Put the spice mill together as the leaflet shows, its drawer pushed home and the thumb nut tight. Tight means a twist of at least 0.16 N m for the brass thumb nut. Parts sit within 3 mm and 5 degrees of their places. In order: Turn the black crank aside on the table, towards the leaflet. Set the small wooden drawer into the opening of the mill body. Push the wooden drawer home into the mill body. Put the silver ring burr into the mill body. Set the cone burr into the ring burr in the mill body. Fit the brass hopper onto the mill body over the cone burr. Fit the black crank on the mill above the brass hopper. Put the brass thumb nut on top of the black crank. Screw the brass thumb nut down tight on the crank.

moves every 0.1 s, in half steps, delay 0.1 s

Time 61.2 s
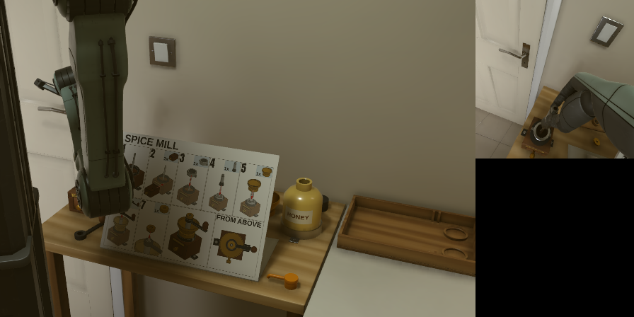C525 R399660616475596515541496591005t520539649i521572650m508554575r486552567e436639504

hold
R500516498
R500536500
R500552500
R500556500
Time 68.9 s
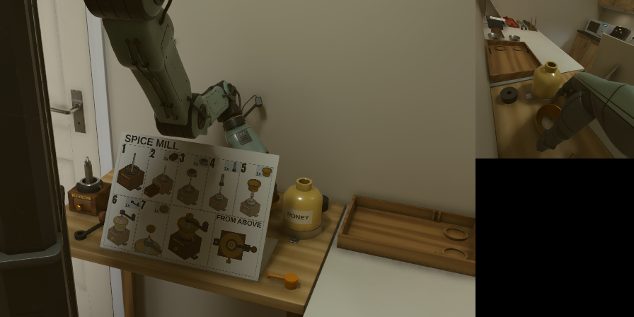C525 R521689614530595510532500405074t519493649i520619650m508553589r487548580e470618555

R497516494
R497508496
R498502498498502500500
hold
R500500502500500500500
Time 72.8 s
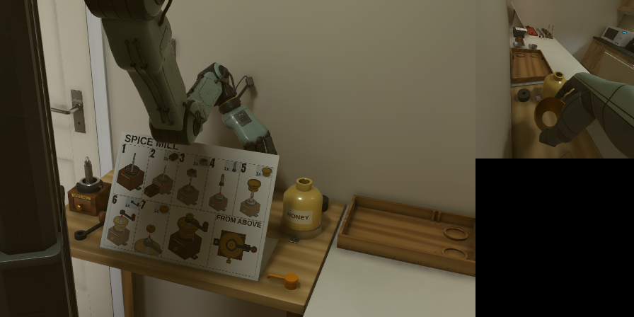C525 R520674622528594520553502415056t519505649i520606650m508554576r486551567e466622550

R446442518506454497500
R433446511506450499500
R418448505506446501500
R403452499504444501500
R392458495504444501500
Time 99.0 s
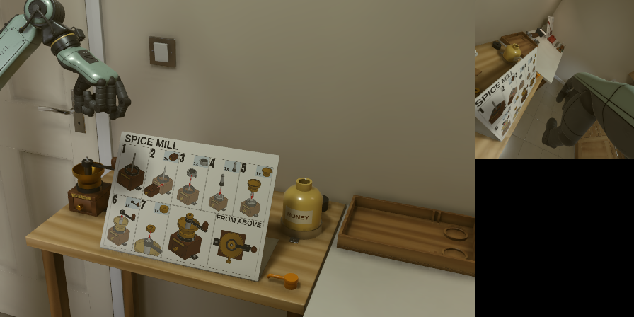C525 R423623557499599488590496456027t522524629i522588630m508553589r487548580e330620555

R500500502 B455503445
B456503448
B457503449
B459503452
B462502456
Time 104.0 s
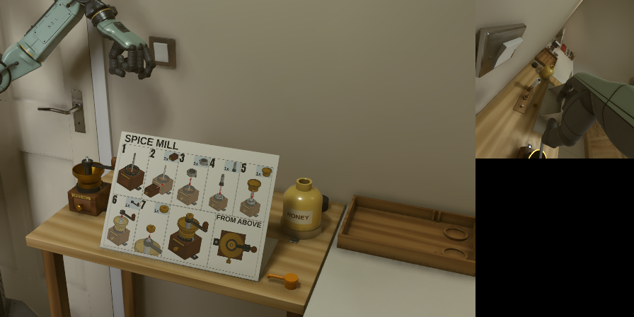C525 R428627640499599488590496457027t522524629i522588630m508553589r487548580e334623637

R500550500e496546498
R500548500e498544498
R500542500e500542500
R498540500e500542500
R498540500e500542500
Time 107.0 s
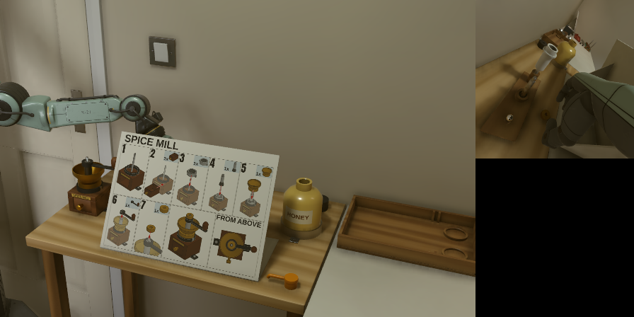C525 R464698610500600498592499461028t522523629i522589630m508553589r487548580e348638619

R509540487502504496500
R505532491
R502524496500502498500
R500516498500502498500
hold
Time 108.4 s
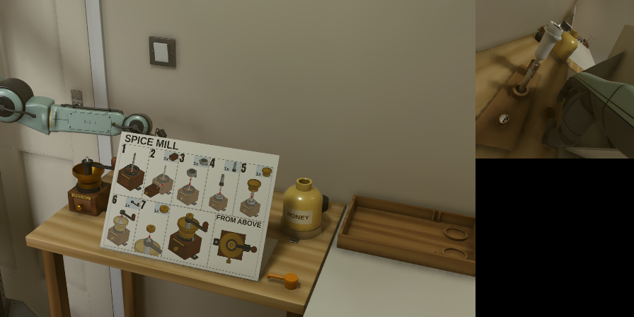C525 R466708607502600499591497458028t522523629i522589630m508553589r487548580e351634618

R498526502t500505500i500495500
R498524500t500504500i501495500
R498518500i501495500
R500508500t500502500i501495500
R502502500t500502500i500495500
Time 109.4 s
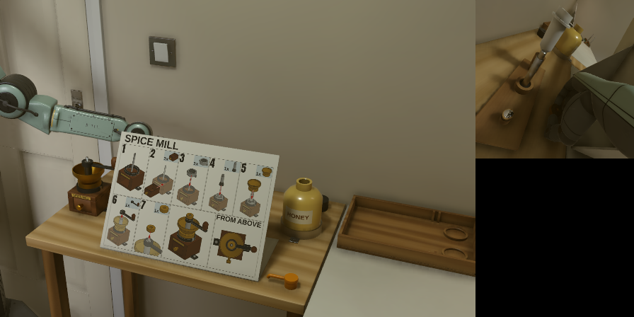C525 R466714607502600499591497458012t522533629i523576631m508553589r487548580e353632618

Rt501507497i501493496m500500496r500500496
Rt501508497
Rt501509497i502490496m500500496r500500497
Rm500500496r500500497
Rt500508497m500500496r500500497
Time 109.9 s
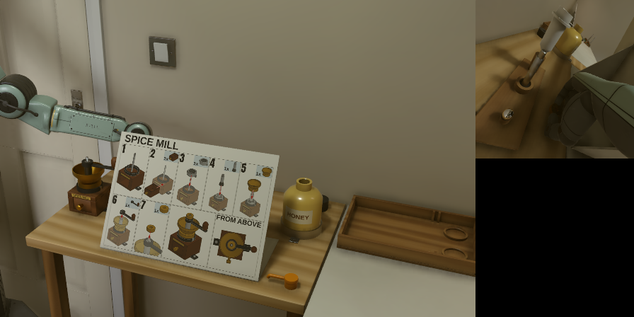C525 R466714607502600499591497458010t523535628i524575630m508553584r487548575e353632618

Rm500500496r500501497
R498498502m500500496r500501497
hold
R500500500m500500497r500501497
hold
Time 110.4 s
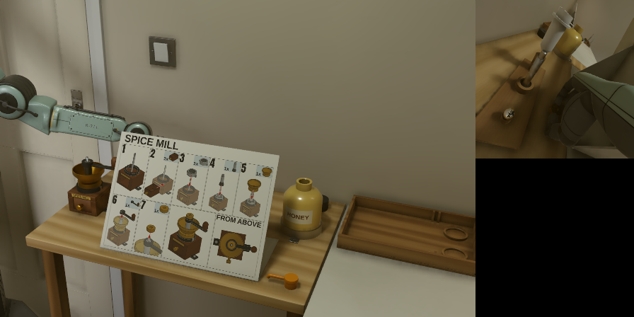C525 R466714608502600499591497458010t523535629i524575631m508553578r487549570e353632618

R500486500m500501498r500501498
R498466500
R493448507500496500500r500502499
R484436516500490502500
R478432523498484504500
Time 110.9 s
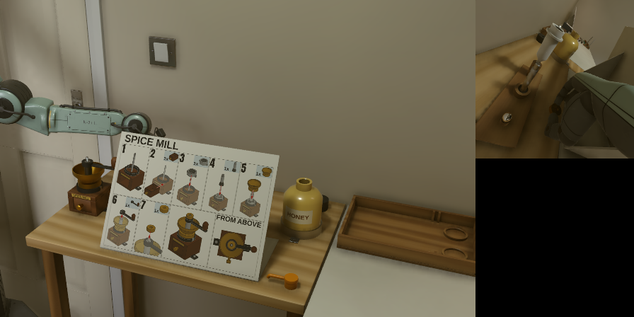C525 R465705609502600499592497460010t523535629i524575631m508554576r487551568e350636618

R469438532498478504500
R458444541498472504500
R451448544498466504500
R442448543498462502500
R436448541500460502500
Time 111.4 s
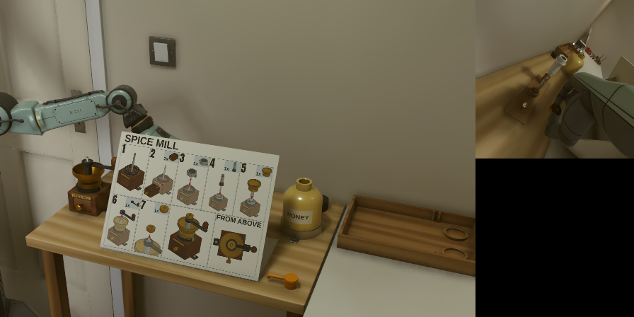C525 R455689618501600497599499484010t523535629i524575631m508554576r487552567e340645619

R426446537502456502500
R417442530502452502500
R408442519502448500500
R400444505502446500500
R397452494502448502500
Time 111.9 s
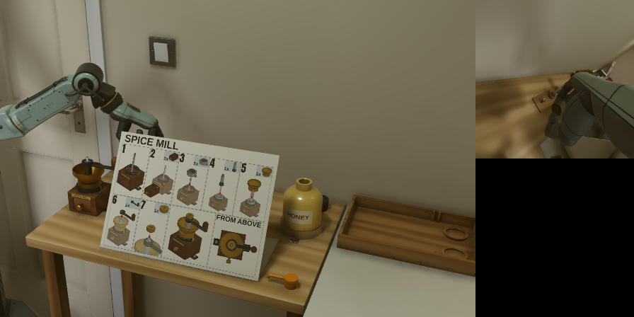C525 R432673626504600498596497528010t523535629i524575631m508554576r487552567e327654617

R399460481502450504500
R407474474502454504500
R418488471502460504500
R432502471503466506500
R446512472503472506500
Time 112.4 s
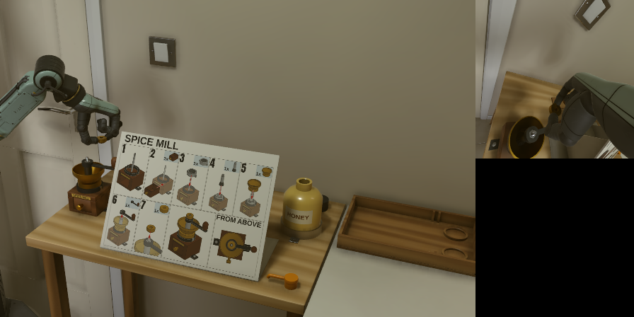C525 R407666620505600500576496565010t523535629i524575631m508554576r487552567e317659611

R461520476502482504500
R476526483502490504500
R487524489500494504500
R496520496
R498514500
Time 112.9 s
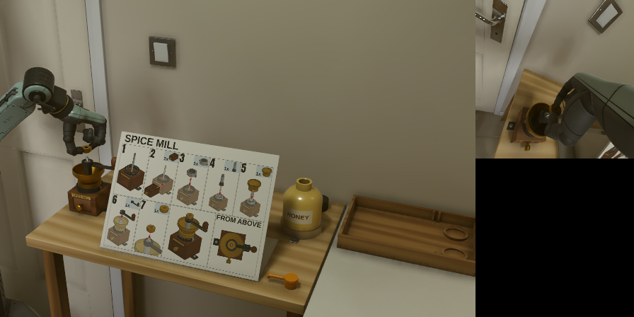C525 R399671616502600502567497574010t523535629i524575631m508554576r487552567e312660608

hold
hold
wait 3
R500502500
R502504498
R500508498500498498500
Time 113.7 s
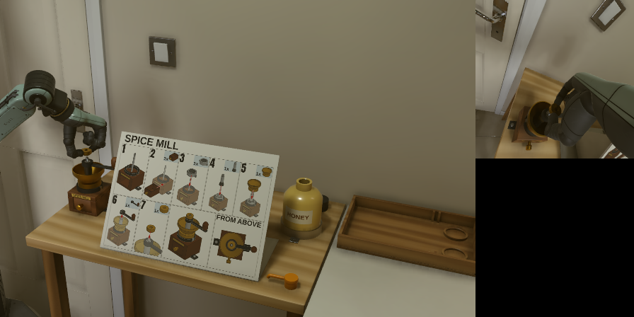C525 R399673616502600502567498574010t523535629i524575631m508554576r487552567e311661609

R500510500
R500510500500500500500
R500508500
R500508500
R500510500
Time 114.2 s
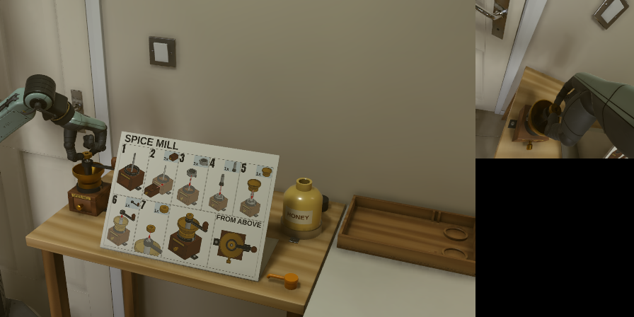C525 R399675615502600502566497575010t523535629i524575631m508554576r487552568e310661609

R500508500
hold
hold
R500500498500518500500t501508497i501489495
R500498498500538500500t501509497
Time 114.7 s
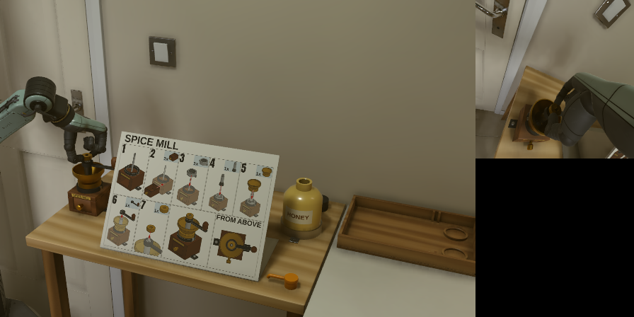C525 R399677615502600502568497574010t523535629i524575631m508554576r487552567e309661609

R498498498500552500500
R498500498500562500500
R498500498500568498500
R498500498500570498500
R498500498500570500500
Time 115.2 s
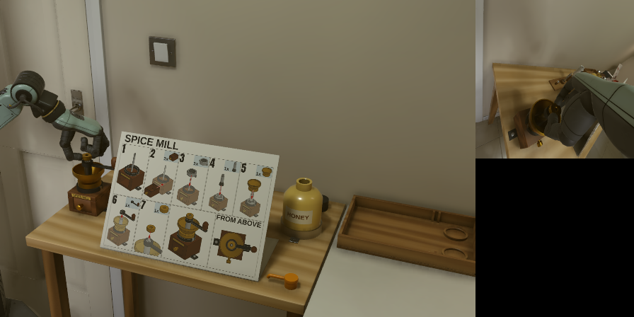C525 R399676615503600501596497527010t523535629i524575631m508554576r487552567e299665614

R498500500498568500500
R498500500498568500500
R498500500500568500500
R498500500500570500500
R498500500498568500500
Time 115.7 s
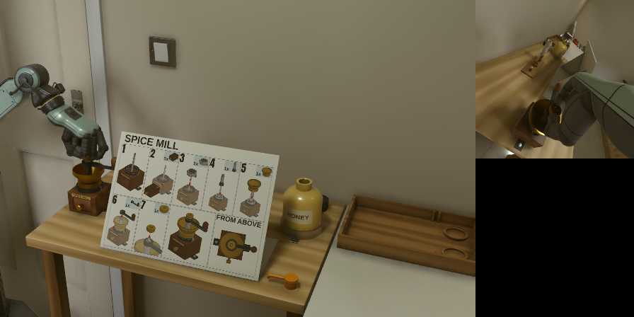C525 R398676615502600499593498462010t523535629i524575631m508554576r487552567e294666619

R498500500498560500500
R500500500500548500500
R500500500500528500500
hold
hold
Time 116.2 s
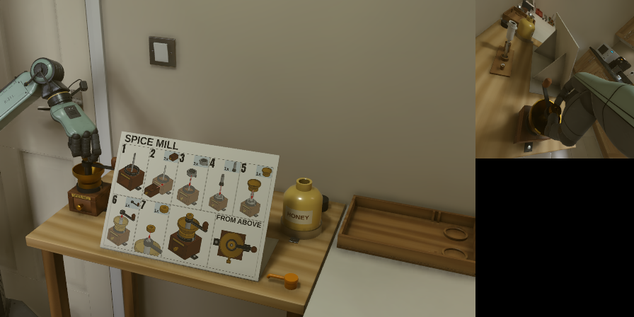C525 R398677615502600498568497427010t523535629i524574631m508554576r487552567e300665623

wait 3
R502502498
hold
hold
R500500500
hold
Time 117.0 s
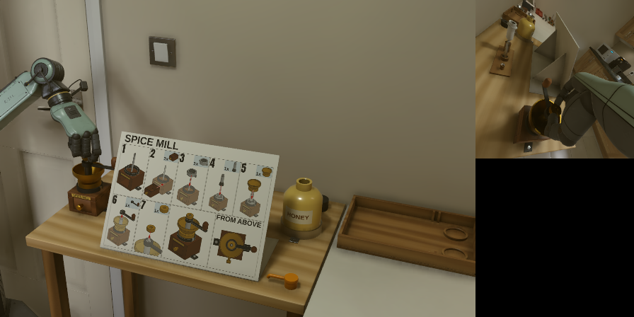C525 R398677615502600498569497428010t523535629i524574631m508554576r487552567e300665623

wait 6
Rt500507497i501492496
R500502498t500502499i500498499
Rt500499500i500501500
hold
R502498498500492500500t500499500
R502494498500482500500t500499500i500501500
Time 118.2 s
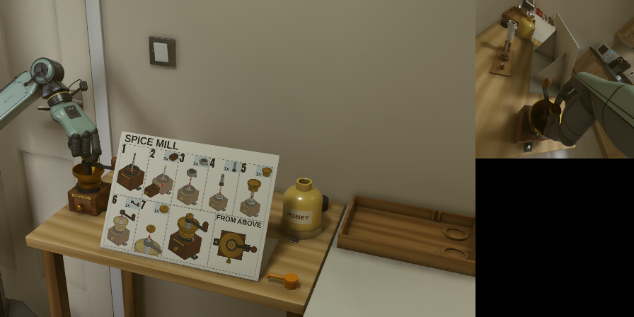C525 R398677615502600498569497428012t523533629i524576631m508554576r487552567e300665623

R502490500500478498500t500496500i500503500
R500488500500476498500t499492501i499509500m500499504r500498504
R500490500500476498500t499489501i499511500m500500507r500499506
R500492500500478500500t498490503i498511501m500500507r500499506
R500490500500478500500t497491508i498510506m500500507r500499506
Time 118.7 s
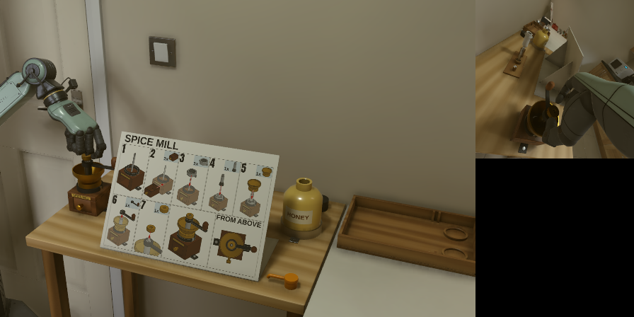C525 R398674615503600498583496445027t522523630i523586631m508553581r487551572e298665622

R500490500500476498500t496492513i497510512m500499506r500498505
R500492500500476498500t498492514i498511516m500499505r500498505
R500490500500478498500t501493510i499508512m500500503
R498494500500478500500t503497505
R494498501500478500500t501500502i500501502m500500501
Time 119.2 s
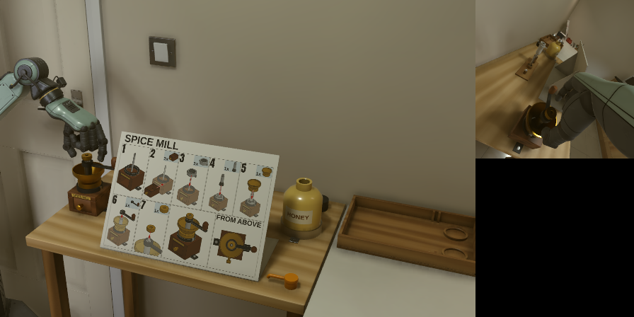C525 R398672615505600498593495464048t520510647i519602649m508552589r487548579e296666620

R492500501500478500500t500500501
R490500501500478500500t499499500
R490500501502478502500t499498500
R492500499502478502500t499499500
R492500501500476500500
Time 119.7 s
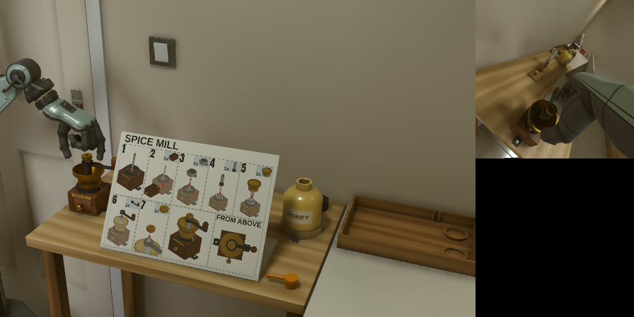C525 R396672615504600499599496485049t520510649i519603650m508552590r487548579e294666618

R492500501500476500500
R492500501500478500500
R492498501500480502500
R496500500500488502500
hold
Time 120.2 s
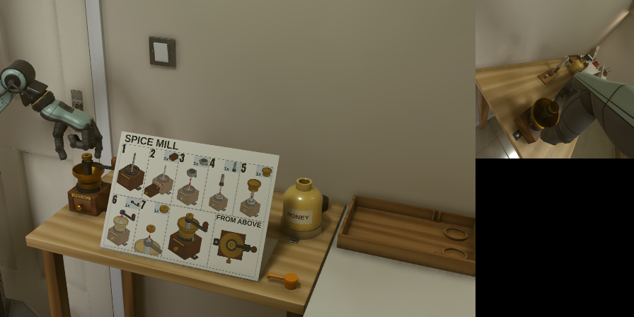C525 R394671616504600500600496505049t519509649i519603650m508552590r487548579e293666617

R500500500
hold
hold
hold
R490498499
R479498496
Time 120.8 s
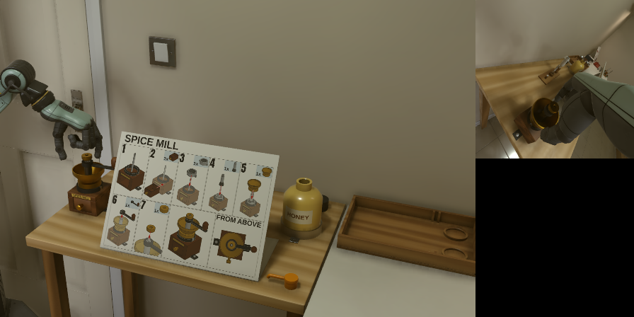C525 R394671615503600500600497506049t519509649i519603650m508552590r487548579e293666617

R478498486
R481500476
R477502476i500497500
R470502487i500495500
R466500502i501493500
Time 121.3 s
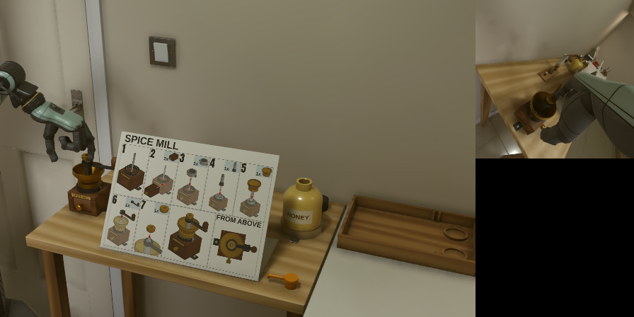C525 R388671611504600500600496506051t519509649i519608650m508552590r487548579e289667617

R468500516i501492501
R479502531i503492501
R494504539i503494501
R511504541i503499500
R526504529i502503500
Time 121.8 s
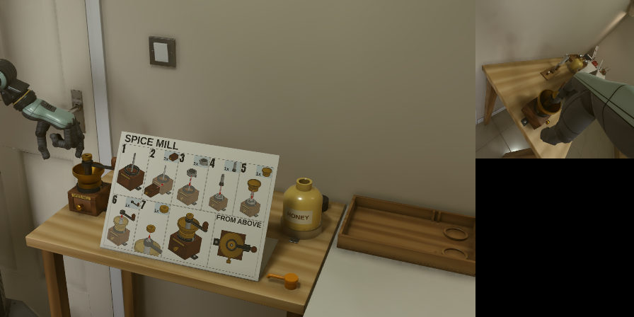C525 R383671616504600500600496505046t520509649i520596650m508552590r487548579e283667618

R534502512i501506500
R536502498502498500500i500510501
R530502482i499512500
R523500469i498513500
R508502461i498509499
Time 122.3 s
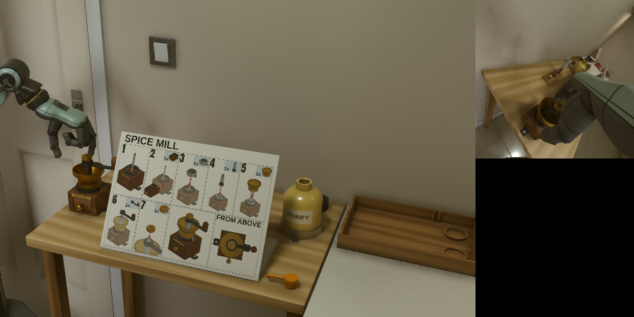C525 R390671618504600500600496507049t520509649i523602650m508552590r487548579e289667618

R492502463i497503499
R477500476i498498500
R469498489i498496500
R468500506i499495500
R472502517i500493501
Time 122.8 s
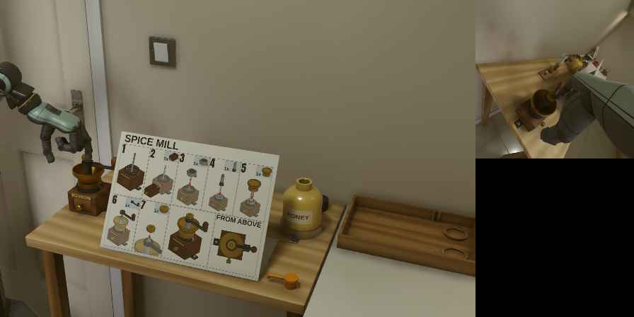C525 R386671611504600500600496506052t519509649i518609649m508552590r487548579e287667617

R481500528i502492501
R492502539i503492501
R509502547i503494500
R525504541i502501500
R536504518i502504500
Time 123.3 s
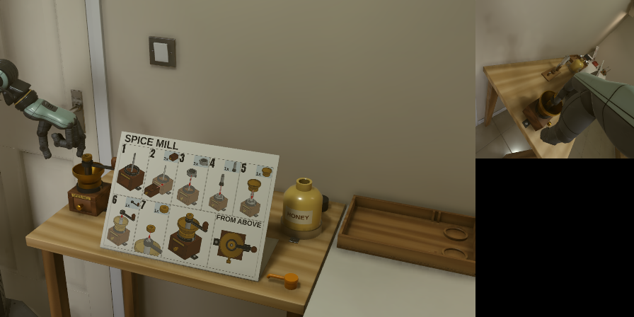C525 R384671618504600500600496505045t520509649i519595650m508552590r487548579e283667618

R538504496i501509501
R530502479i500510500
R519502470i498510500
R506502463i498506500
R492500465i497502500
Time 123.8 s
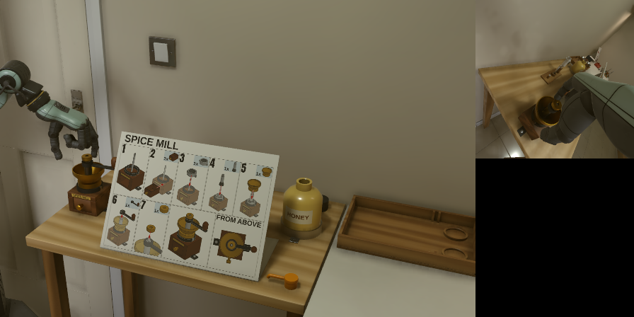C525 R391672616504600500600496507051t520509649i522606650m508552590r487548579e290667617

R479500474i497498500
R470500487i498496500
R468500504i499495500
R472500517i500494500
R481500530i502493500
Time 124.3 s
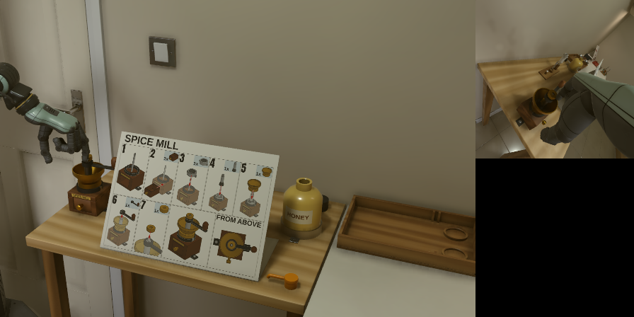C525 R385672611504600500600496505051t519509649i517608650m508552590r487548579e286667617

R492500539i502494500
R509502547i503496500
R527504539i502503500
R536504516i502505501
R538504496i501509501
